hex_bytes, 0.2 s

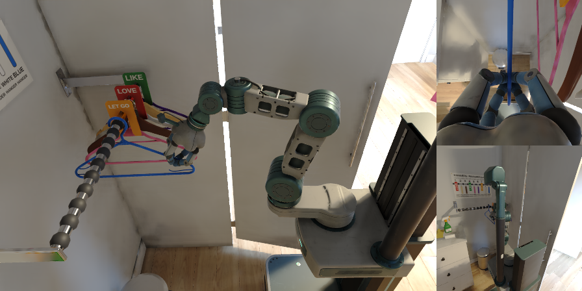R -190 619 690, -54 84 1, 61 37 70, 1, tips 0 -10 156, 11 0 157, 0 10 157, -10 0 157. Base. Camera 1767, -5 64 77, 100 8 0

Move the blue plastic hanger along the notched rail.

7F68088BB800800800FFF800800800800800800800800800800800800800800800
